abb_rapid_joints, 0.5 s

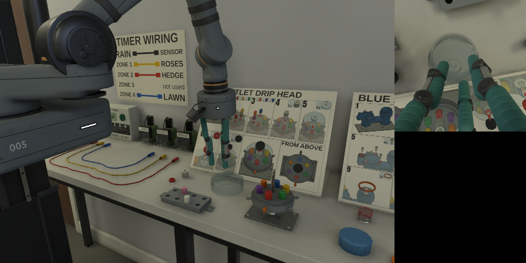R joints -31 -42 41 121 4 15 -58, 288 416 93, 0 10 -100, -87 -50 -5, 33. Torso joints 825. Base. Camera 614 -211 388, -52 81 -28, 85 53 -4
MoveAbsJ [-30.9,-42.1,40.6,120.9,3.9,15.4,-58.4], vmax, fine, tool0;
g_MoveTo 33.3;
Set_torso [824.8];
Set_base [0.0,0.0,0.0];

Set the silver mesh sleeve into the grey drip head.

MoveAbsJ [-48.9,-39.1,42.5,124.0,-3.2,14.9,-36.3], vmax, fine, tool0;
